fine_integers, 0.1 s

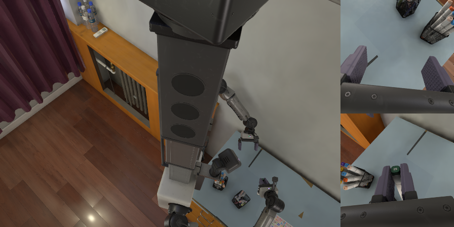R 473 142 1056, -28 80 -53, 94 33 0, 15. L 370 361 1000, 18 -74 -64, -97 -23 0, 94. Base. Camera 61 -461 2597, -14 50 -85, 96 27 1
47272,14154,105626,-12843,-18046,-7074,1453,37006,36136,99985,19277,-15179,8968,9400,0,0,0

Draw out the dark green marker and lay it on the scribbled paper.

47562,13871,105439,-12917,-18138,-6999,959,37007,36119,99983,19275,-15177,8970,9400,13,-7,0
